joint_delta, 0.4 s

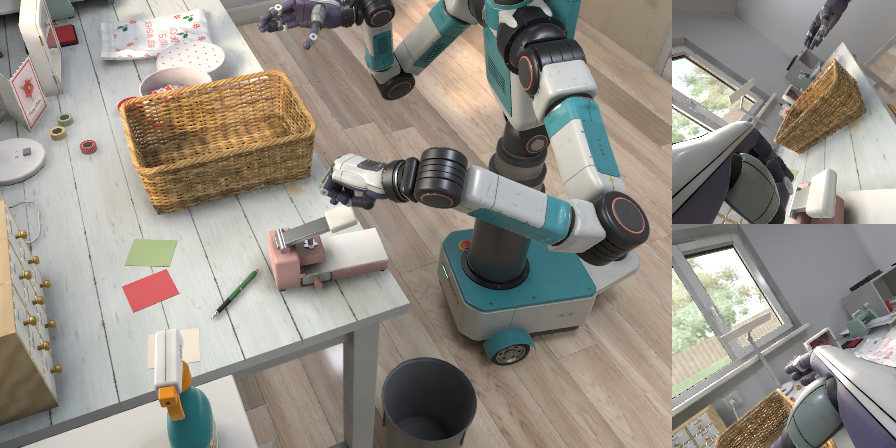R joints 41 15 -22 142 -3 -78 96, 560 -62 988, 68 70 -21, 73 -64 22, 93, tips 15 -10 122, 21 103 119, 4 105 123, -13 105 119, -28 101 98. L joints 9 72 26 108 107 -59 -45, 533 390 910, 47 -15 -87, -56 71 -42, 0, tips 22 -45 80, 18 -50 119, 6 -37 87, -9 -32 79, -19 -32 71. Torso joints 205. Camera 665 1207 1670, -11 -70 -70, -99 17 -1

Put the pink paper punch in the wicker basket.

R498501502499500503500500 L674488334371656422267500t499500500i500500500m500500500r500500499l500500500
